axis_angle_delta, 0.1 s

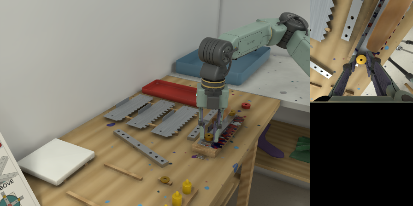R 547 196 878, 0 0 -100, -76 -65 0, 26. Base. Camera 67 890 1366, 65 -63 -43, -70 -71 0

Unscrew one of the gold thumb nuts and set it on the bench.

position: -0.1 0.0 0.0; rotation: 0.00 0.00 1.00 27.0; gripper: 0.0
base: 0.0 0.0 0.0
